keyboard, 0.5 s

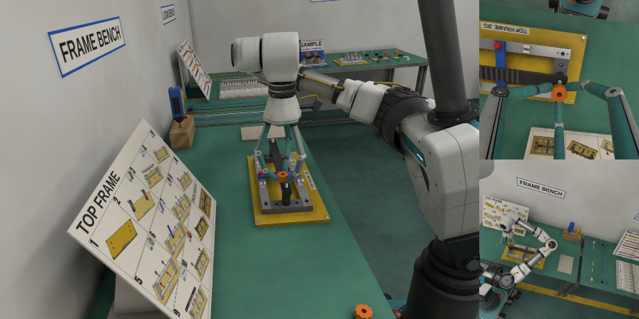R 77 408 688, 0 100 0, -36 0 -93, 23, tips 0 -18 199, 16 9 199, -16 9 199. Base. Camera 510, -3 46 89, 100 7 0

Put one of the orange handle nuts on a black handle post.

> d6 f3 x15
